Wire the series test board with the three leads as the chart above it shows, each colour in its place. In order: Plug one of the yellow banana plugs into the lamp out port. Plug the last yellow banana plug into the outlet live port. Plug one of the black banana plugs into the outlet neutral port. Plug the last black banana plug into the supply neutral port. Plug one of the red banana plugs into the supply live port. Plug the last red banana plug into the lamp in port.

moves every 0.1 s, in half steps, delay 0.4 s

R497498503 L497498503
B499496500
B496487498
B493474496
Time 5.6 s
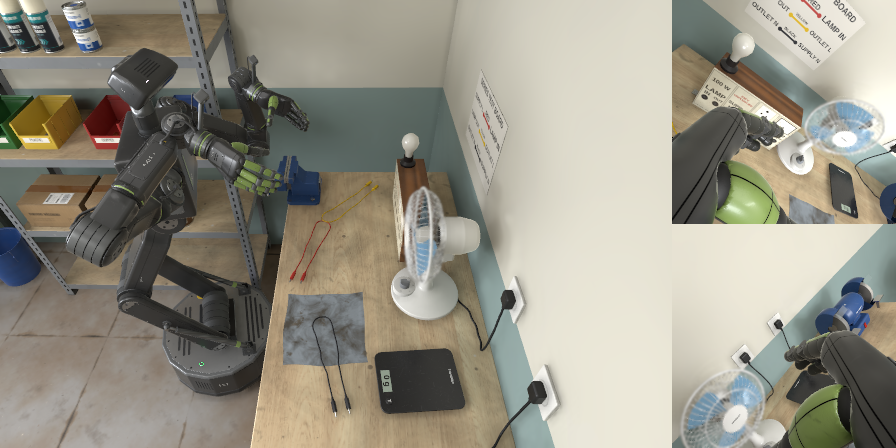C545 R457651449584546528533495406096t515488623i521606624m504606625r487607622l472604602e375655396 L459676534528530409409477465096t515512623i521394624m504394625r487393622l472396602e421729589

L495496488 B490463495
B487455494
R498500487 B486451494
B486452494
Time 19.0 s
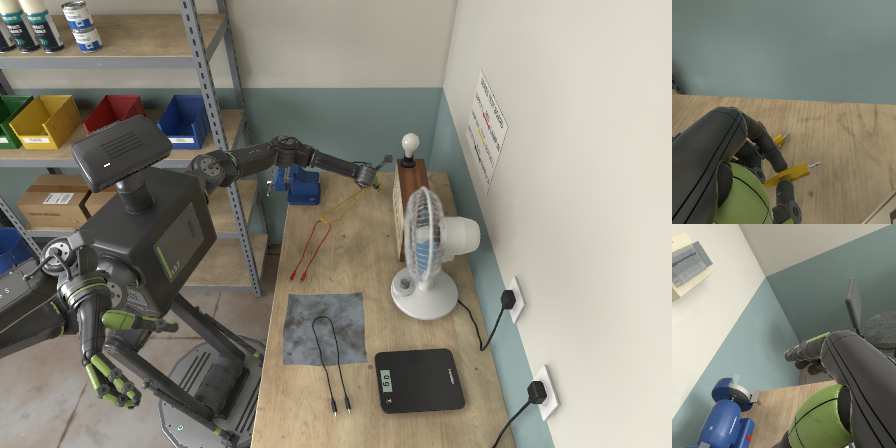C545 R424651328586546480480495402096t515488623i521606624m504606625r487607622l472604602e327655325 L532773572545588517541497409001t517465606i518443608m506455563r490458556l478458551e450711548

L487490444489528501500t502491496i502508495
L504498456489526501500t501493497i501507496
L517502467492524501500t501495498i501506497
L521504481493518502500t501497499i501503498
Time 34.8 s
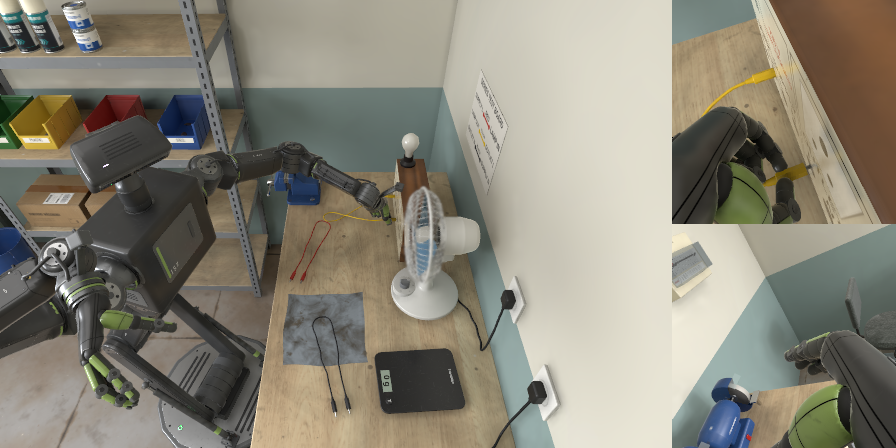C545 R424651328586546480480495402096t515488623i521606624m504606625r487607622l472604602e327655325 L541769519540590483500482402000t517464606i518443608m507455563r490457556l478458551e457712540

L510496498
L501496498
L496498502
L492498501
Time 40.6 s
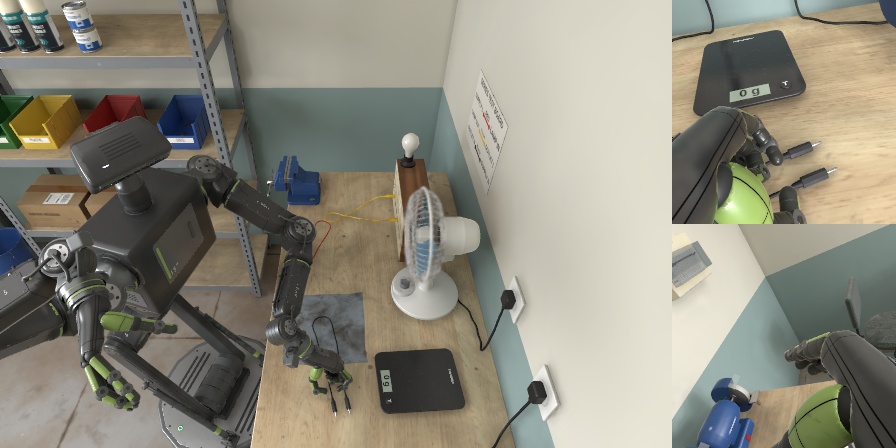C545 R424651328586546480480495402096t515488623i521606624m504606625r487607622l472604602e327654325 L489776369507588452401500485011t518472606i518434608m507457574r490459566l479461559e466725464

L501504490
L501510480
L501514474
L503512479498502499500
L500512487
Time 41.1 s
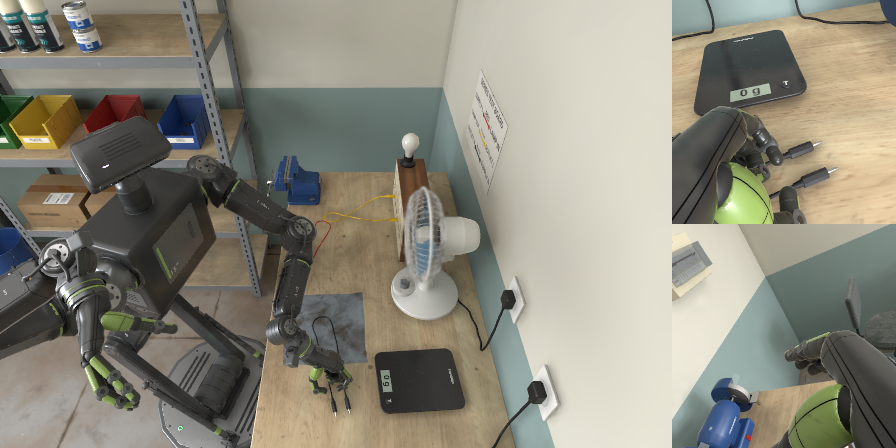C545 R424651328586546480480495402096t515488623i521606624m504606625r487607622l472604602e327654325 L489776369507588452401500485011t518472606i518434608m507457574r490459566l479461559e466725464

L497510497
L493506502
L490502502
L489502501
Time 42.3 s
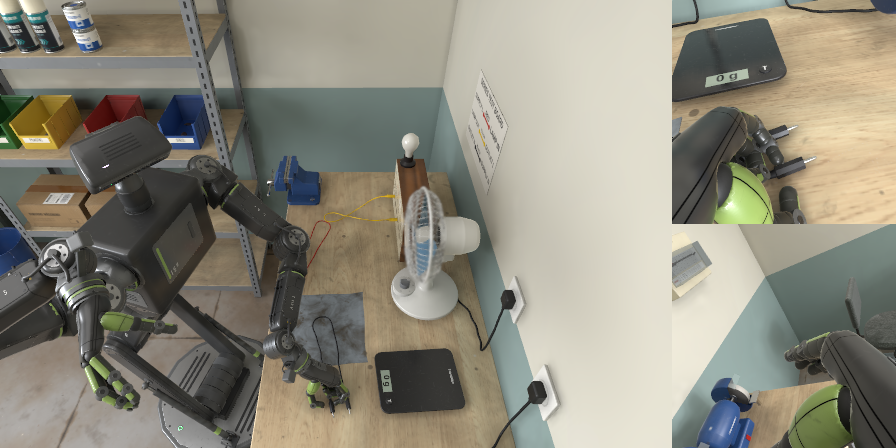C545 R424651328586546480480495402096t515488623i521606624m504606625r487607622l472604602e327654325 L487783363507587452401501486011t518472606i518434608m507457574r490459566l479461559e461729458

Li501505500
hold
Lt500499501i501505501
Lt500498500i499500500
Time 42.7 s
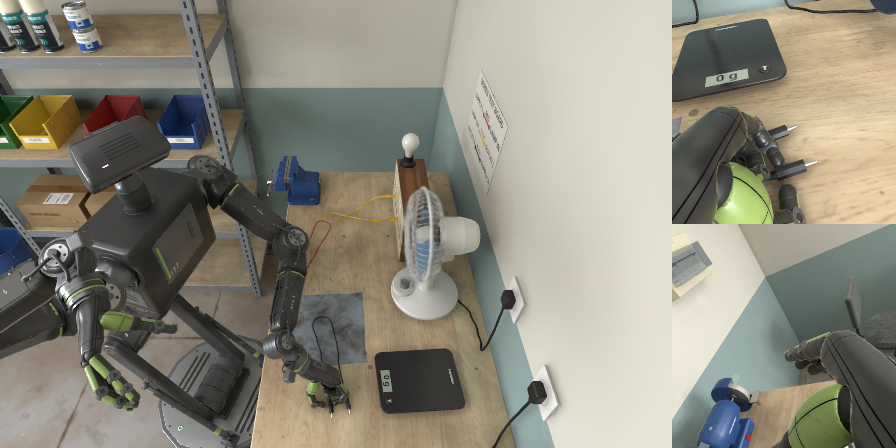C545 R424651328586546480480495402096t515488623i521606624m504606625r487607622l472604602e327654325 L487783363507587452401501486007t518469606i518437608m507457574r490459566l479461559e461729458

Lt499500500i500502499
Lt500495498i501506497m500500498r500500498l500500499
Lt501492496i502509496m500500497r500500497l501500497
Lt501491496i502509496m500500497
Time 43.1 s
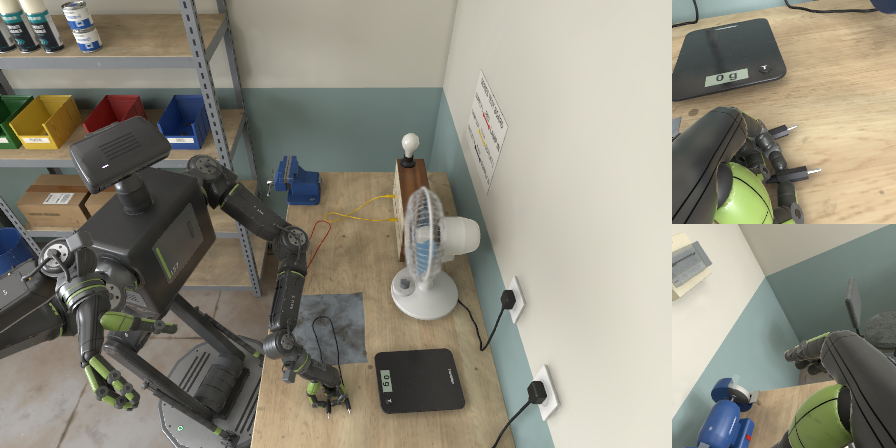C545 R424651328586546480480495402096t515488623i521606624m504606625r487607622l472604602e327654325 L487783363507587452401501486002t518467606i519442608m507457574r490459566l479461559e461729458

L500502503m500500497r500500497l501499497
Lt500491496m500500497r500500497
Lm500500497l500500498
Lm500500497r500500497l500500498
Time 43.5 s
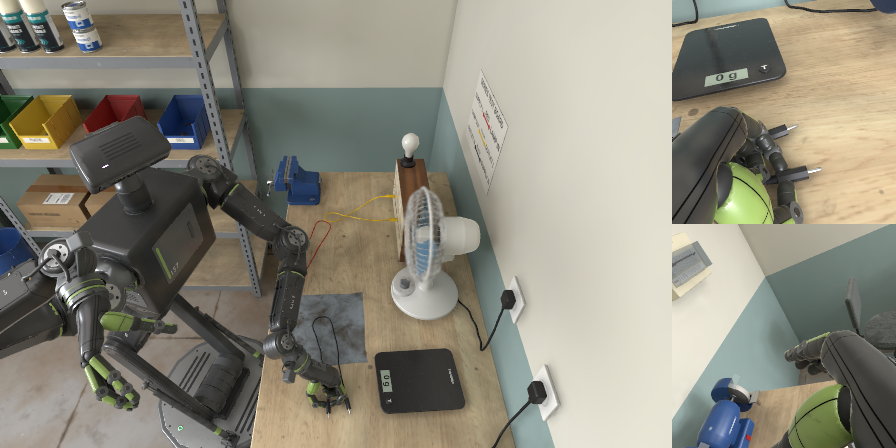C545 R424651328586546480480495402096t515488623i521606624m504606625r487607622l472604602e327654325 L487784363507587452401500486001t518466606i519444607m507457572r490459564l479461558e461729458

L500500503
L500494503m500500497r500499497l500499498e504492498
L500484503
L499474502t500493496m500500497l500499498
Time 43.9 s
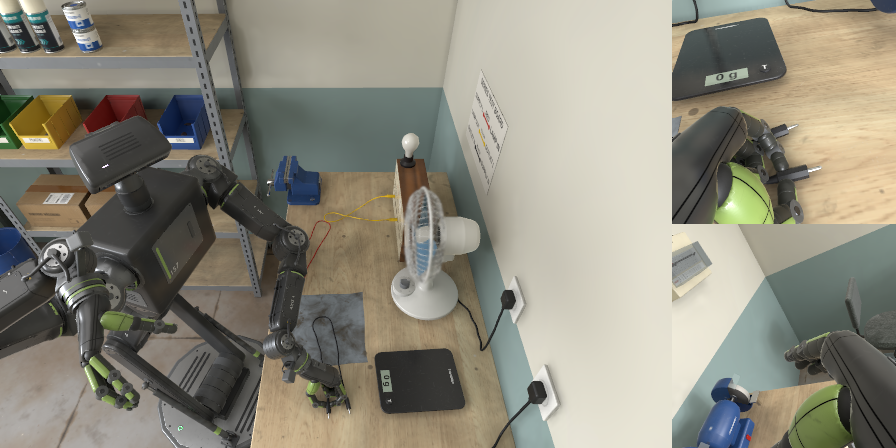C545 R424651328586546480480495402096t515488623i521606624m504606625r487607622l472604602e327654325 L487784363507587452401500486000t519465606i520444607m507456568r490460560l479460555e461729458

L497464503t500496498i499505498m500499498r500499498
L500442503498500499500t500497498i499504498l500499499
L505420504497498497500r499498499e520466501
L505404504497498495500e523456501
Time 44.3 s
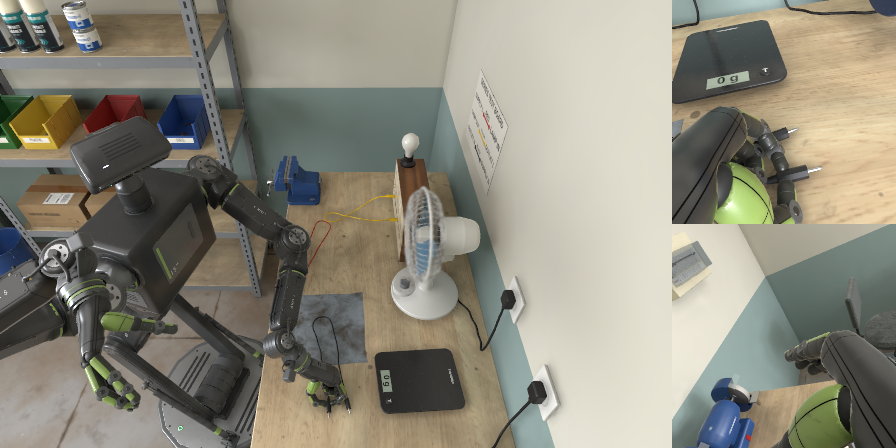C545 R424651328586546480480496402096t515488623i521606624m504606625r487607622l472604602e327654325 L487781363507587452401500486000t518465606i520444608m507456564r490459557l479459552e462727458

L505394504497498492500t500496498e521454503
L503388505495500490500e520454504
L503386508494500489500t500495498i501506497e520452507
L505384512491502489500t500496498i501505498e519454511
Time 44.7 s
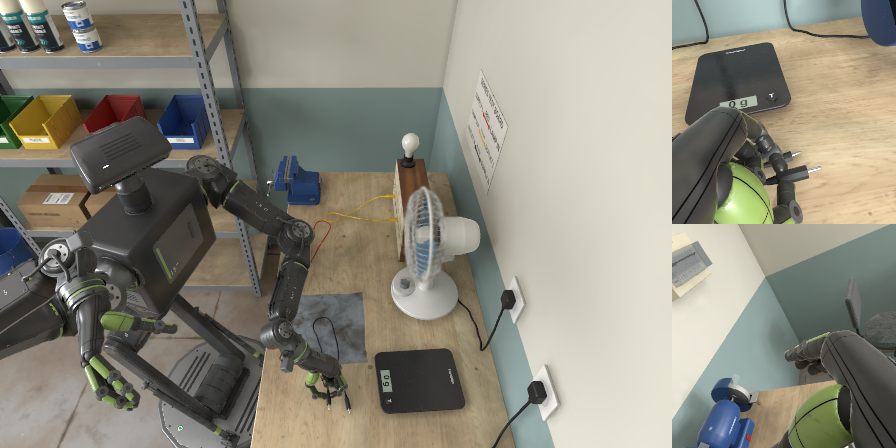C545 R424651328586546480480495402096t515488623i521606624m504606625r487607622l472604602e327654326 L488768363509587451401502485001t518466606i519443608m507456563r490457556l478458551e465723459

L504384514491502489500t500495497i501505497e518452513
L506384518489504488500t500494497i501506497e518450518
L506386521488506490500t500495497i501505497e517454523
L508386525487506491500t500497498i501504498e516456527
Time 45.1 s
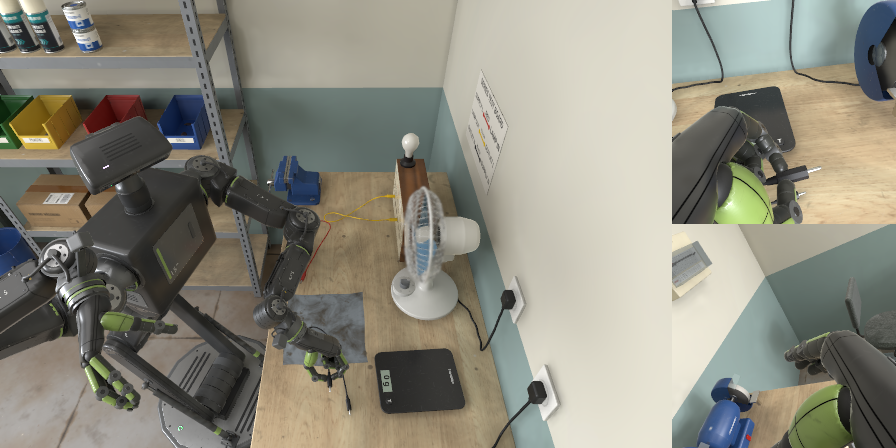C545 R424651328586546480480496402096t515488623i521606624m504606625r487607622l472604602e327654326 L489744364516583447402509484001t518466606i519444608m507456563r490457556l478458551e470713460

L506390529485506490500e515460534
L507390538485506490500e514462541
L509394545485506493500e514464549
L510398553483506496500e511468552
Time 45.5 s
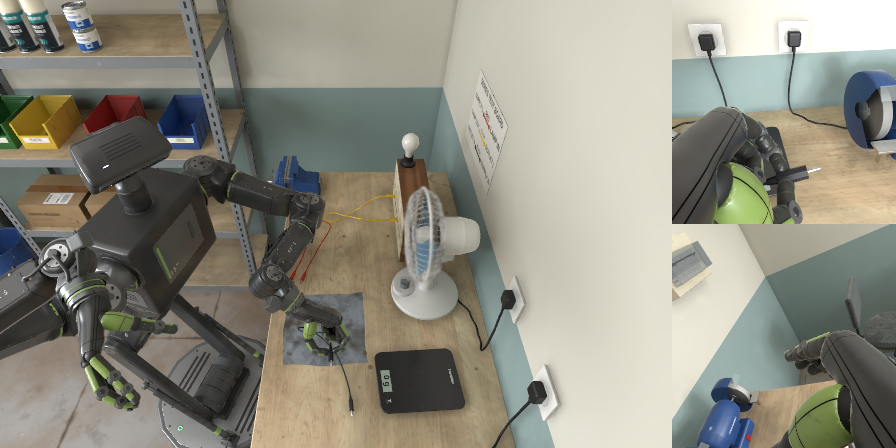C545 R424651328586546480480495402096t515488623i521606624m504606625r487607622l472604602e327654325 L491719367520577440402515487001t518466606i519444608m507456563r490457556l478458551e474703465

L508402562483506496500e510474562
L507408569484506497500e508480565
L507416577484506500500e503486571
L504424588483504501500e499484578
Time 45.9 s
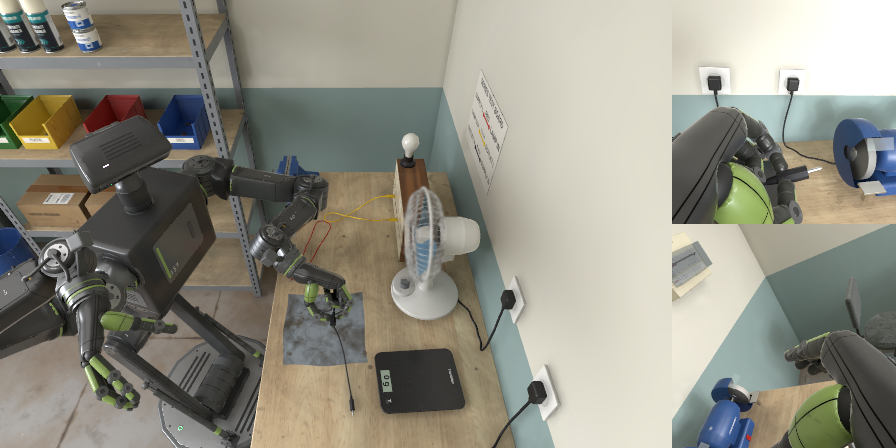C545 R424651328586546480480495402096t515488623i521606624m504606625r487607622l472604602e327654325 L493696375522568430403520489001t518466606i519444608m507456563r490457556l478458551e477694474

L502434596485502503500
L499442605486502507500
L496454610489502509500t500496498i501505498
L494470611492498509500t500495497i501506497
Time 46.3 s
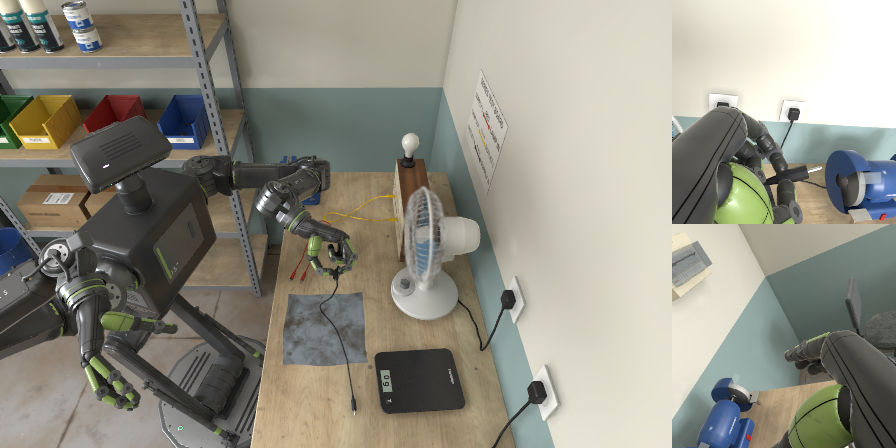C545 R424651328586546480480496402096t515488623i521606624m504606625r487607622l472604602e327655325 L495676390520559422402520490001t518466606i519444608m507456563r490457556l478458551e479689488

L493478615494496510500t500494497i501507496e469502597
L492490617497494513500t500493497i501508496e461504601
L495498617498492514500t500492496i501508495e453506597
L500512613500490516500t501491495e445508595
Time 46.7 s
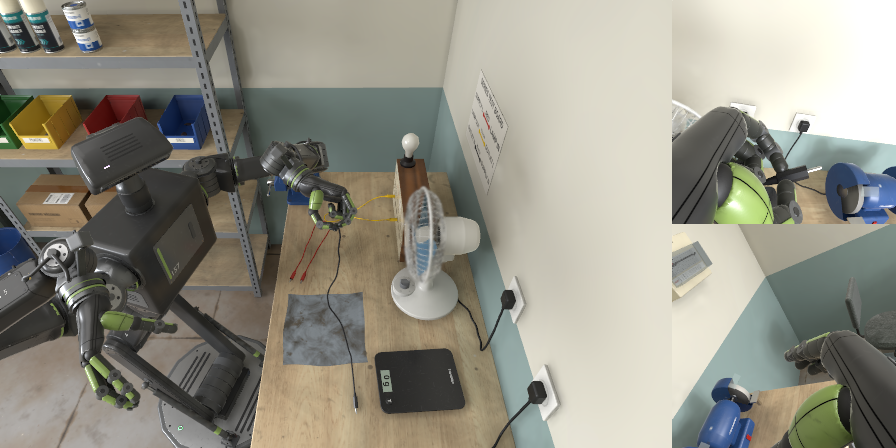C545 R424651328586546480480495402096t515488623i521606624m504606625r487607622l472604602e327655326 L495665412516552416402514489001t518466606i519444608m507456563r490457556l478458551e477689507

L506520610501488517500i502508495e437510588
L509532606504486517500
L515544600507484516500
L518554589510480519500
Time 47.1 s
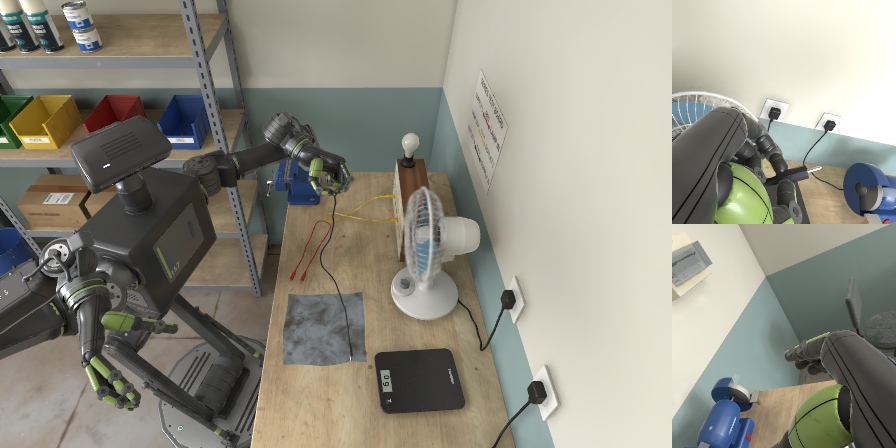C545 R424651328586546480480495402096t515488623i521606624m504606625r487607622l472604602e327655325 L495664437516551416401504484001t518466606i519444607m507456563r490457556l478458551e469690528

L519562582511478518500t500494497i500506497
L518570574511476518500t500493497i500507497
L518576571513474519500t500494497i500506497
L519582564514472517500t500495498i501505498
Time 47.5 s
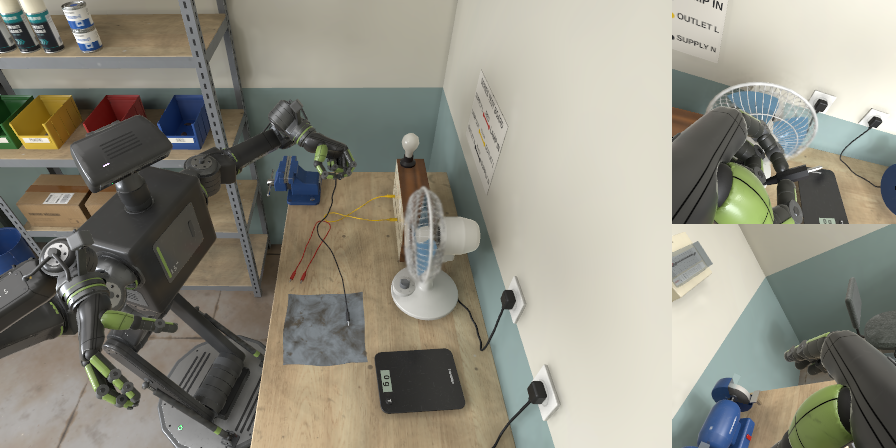C545 R424651328586546480480495402096t515488623i521606624m504606625r487607622l472604602e327655325 L498672460519556420404492472001t518465606i520444607m507456563r490457556l478458551e454692547

L520588557514472517500t500496498i501504498
L519588548514470515500
L522592545514468515500t500495497i501505497
L522594542514466515500t501494497i501506497
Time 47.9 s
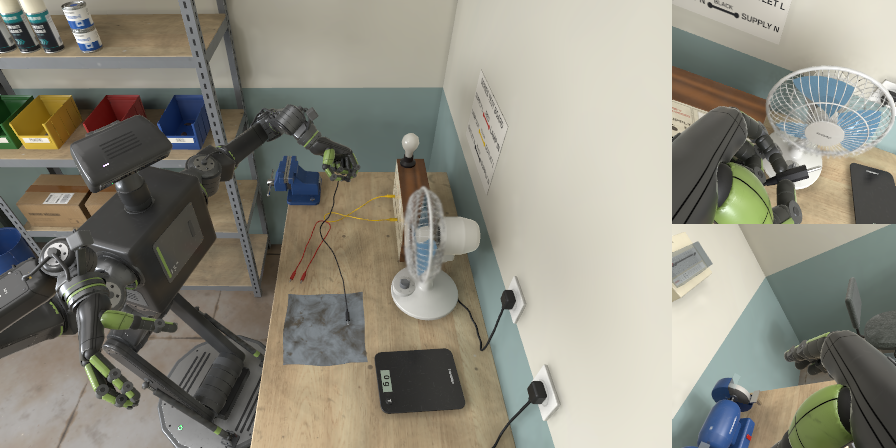C545 R424651328586546480480495402096t515488623i521606624m504606625r487607622l472604602e327655325 L503691478526567431415482451001t518466606i519444608m507456563r490457556l478458551e438691559

L524596539514464515500t501493496i501507496
L525598535514464512500t501492496i502508496
L527598533514464512500t501491495i502509495
L528596532512464510500
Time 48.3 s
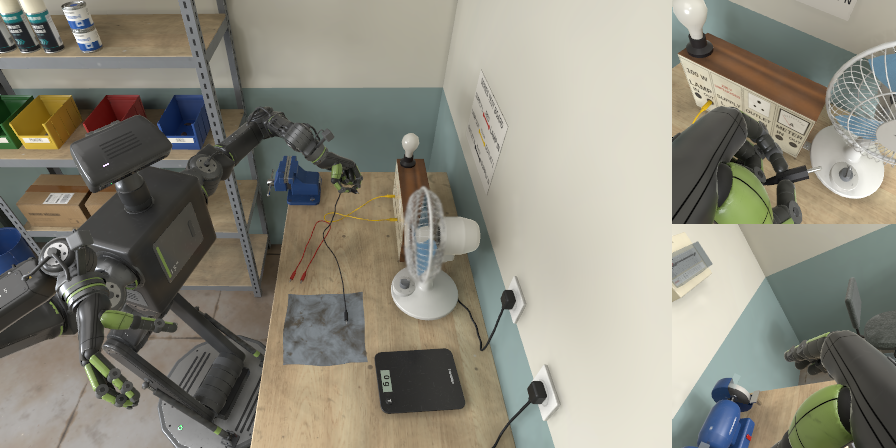C545 R424651328586546480480495402096t515488623i521606624m504606625r487607622l472604602e327655325 L507709487531576442428479434001t518466606i519444608m507456563r490457556l478458551e436691560

L532596530513464509500e536542470
L535596530512466508500e535540469
L538594530510466506500
L541590530509466505500
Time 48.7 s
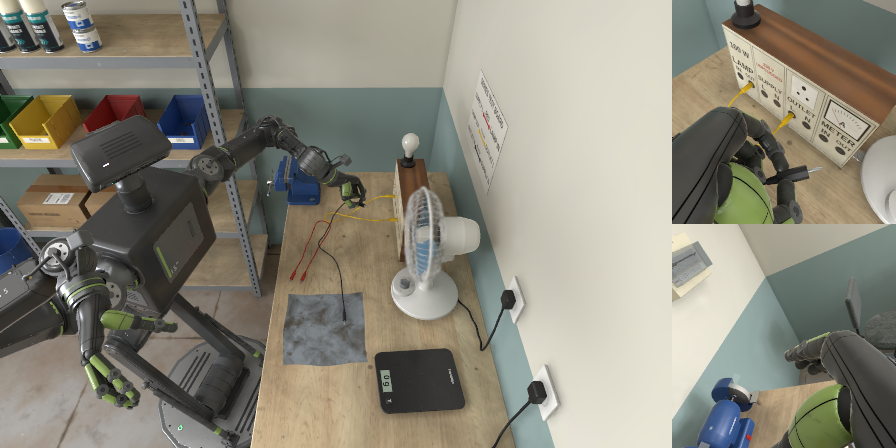C545 R424651328586546480480495402096t515488623i521606624m504606625r487607622l472604602e327655325 L513731496537583459450481416001t518466606i520444608m507456563r490457556l478458551e440697557

L542584531506468502500
L539574528504470501500
L534560524503474500500
L524540518503480497500
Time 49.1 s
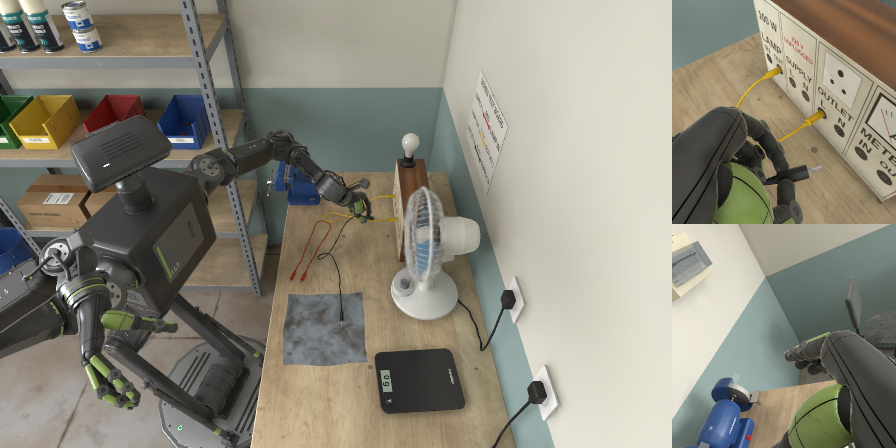C545 R424651328586546480480495402096t515488623i521606624m504606625r487607622l472604602e327655325 L522754504541589478477487404001t518466606i520444608m507456563r490457556l478458551e449709549

L515524513503486497500
Lt500492496i500507496
L500500500500498500500t500495498i500504498m500499499
Lt500496498i500503498m500499500
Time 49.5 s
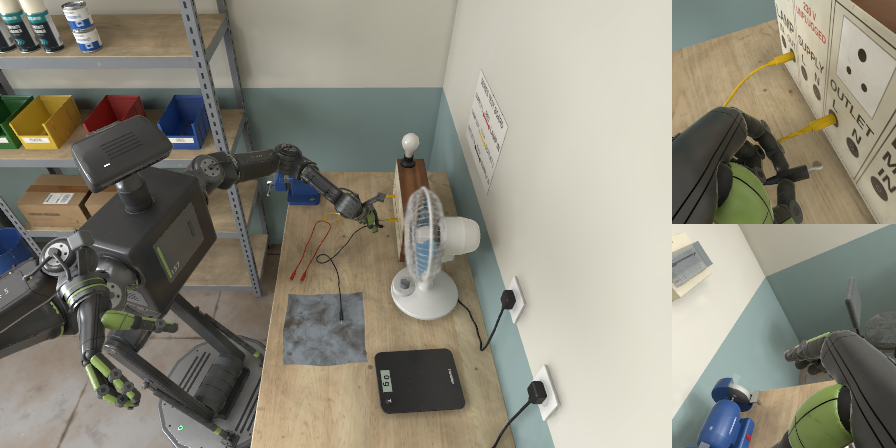C545 R424651328586546480480495402096t515488623i521606624m504606625r487607622l472604602e327655325 L529767510544589488495489401001t518466606i520444608m507456563r490457556l478458551e453716543

hold
L499498502m500500501
hold
L504498501500498500500
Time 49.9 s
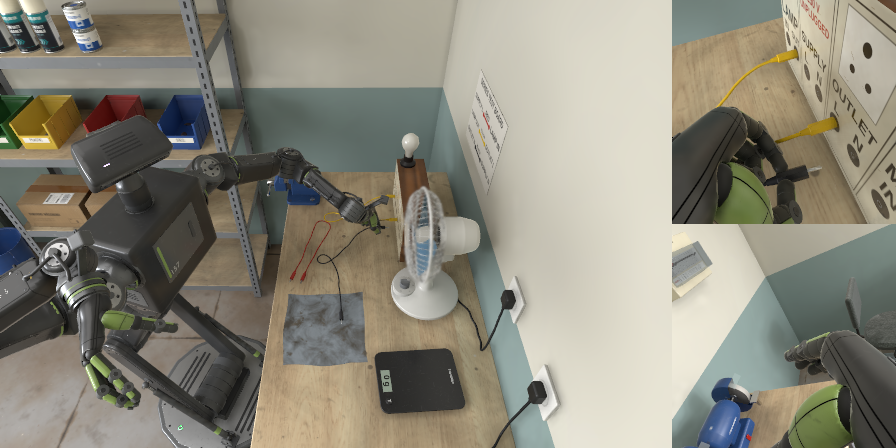C545 R424651328586546480480495402096t515488623i521606624m504606625r487607622l472604602e327655325 L531770511545589491500490400001t518466606i519444608m507455563r490457556l478458551e454718540

L514496499499494502500
L521494497500492503500
L524494497500492503500
L521496497500494503500e521494479
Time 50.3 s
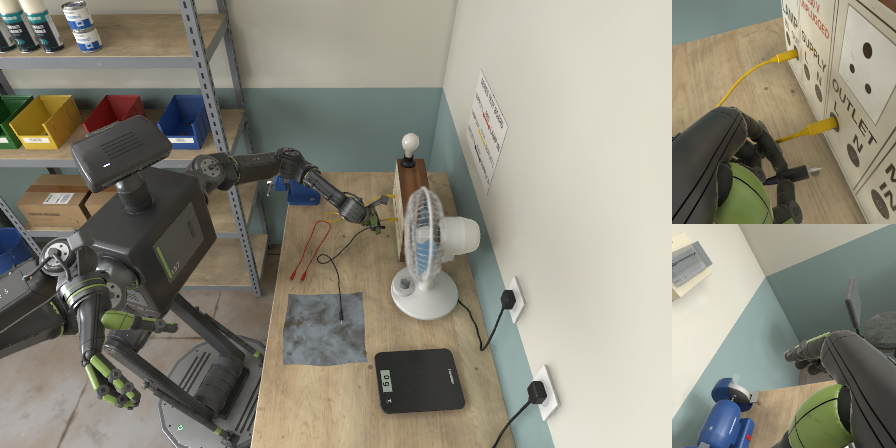C545 R424651328586546480480495402096t515488623i521606624m504606625r487607622l472604602e327655325 L531770511545589491500490400001t518466606i519443608m507455563r490457556l478458551e454718540

L515496497e515494486
L510496501
L506498502
L504496501
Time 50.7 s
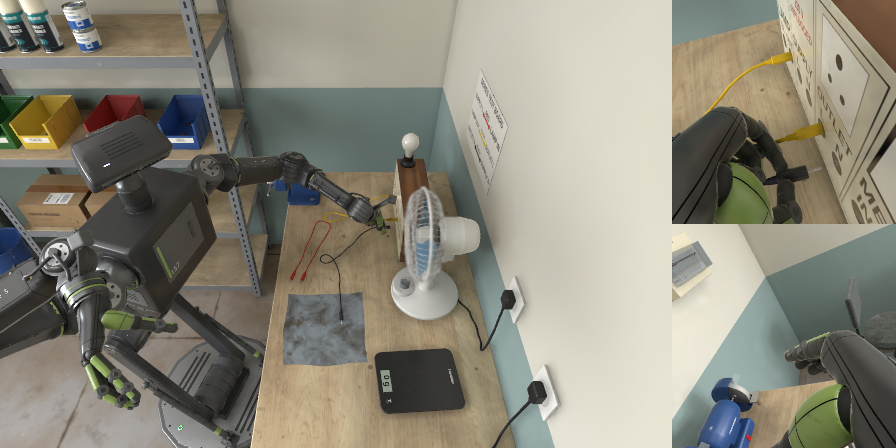C545 R424651328586546480480495402096t515488623i521606624m504606625r487607622l472604602e327655325 L536769510544590493505490401001t518466606i519443608m507455563r490457556l478458551e457719536

L506496500
L506498500
L506498500
hold
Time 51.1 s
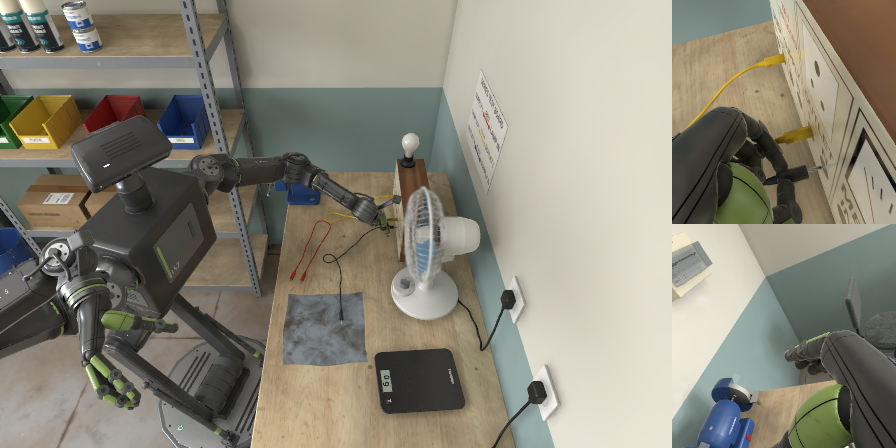C545 R424651328586546480480495402096t515488623i521606624m504606625r487607622l472604602e327655325 L538769510543590494506490401001t518466606i519443608m507455563r490457556l478458551e459718534

Li501505498
L502498501t501495498i501506498
Lt501494497i501507497
Lt501493497i501508497
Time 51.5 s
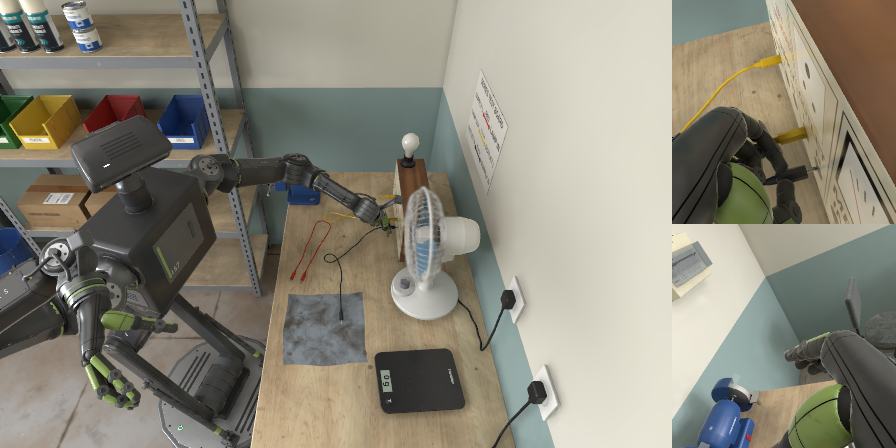C545 R424651328586546480480495402096t515488623i521606624m504606625r487607622l472604602e327655325 L539769510543590494506490401001t517465606i519443607m507455563r490457556l478458551e460718533

Lt501490496i501509495
L501498498t502483491i503515490m500501501r500501501
L504498498t504476484i505521484
L506498500m500500499
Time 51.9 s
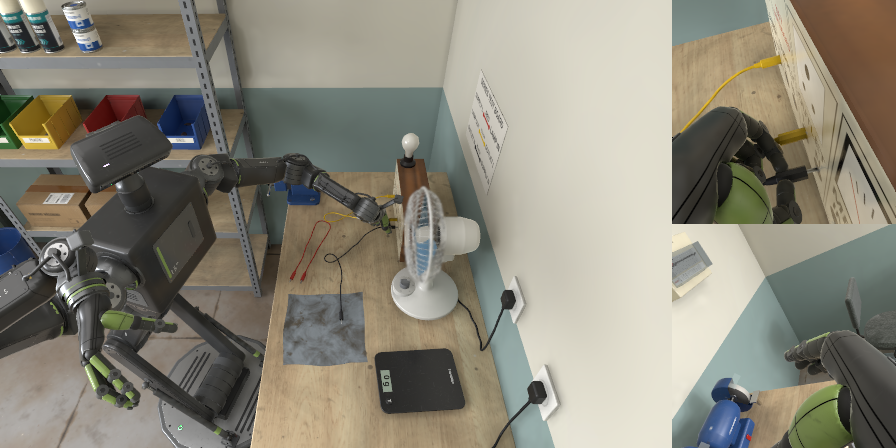C545 R424651328586546480480495402096t515488623i521606624m504606625r487607622l472604602e327655325 L540769510543590494506490401001t517466606i519444608m507455563r490457556l478458551e460718533

L506498500t504476484i506522483r500499499
L506498500
L508498499
L508498499
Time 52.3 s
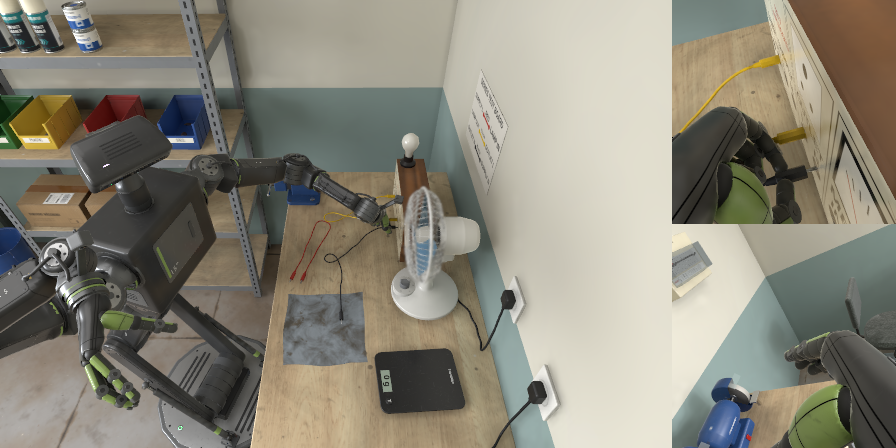C545 R424651328586546480480495402096t515488623i521606624m504606625r487607622l472604602e327655325 L540769510543590494506490401000t517465606i519444608m507456564r490458557l478458551e460718532

L510498498
L513498498
L517496496
L521496497
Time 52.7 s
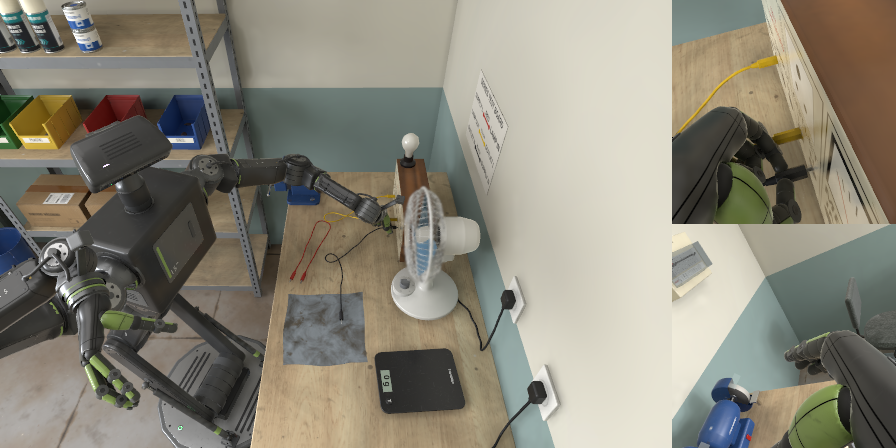C545 R424651328586546480480495402096t515488623i521606624m504606625r487607622l472604602e327655325 L541769510543590494506490401000t517464606i519444608m507455563r490457556l478458551e461718532

L524498497
L525498495
L524498497
L515498497
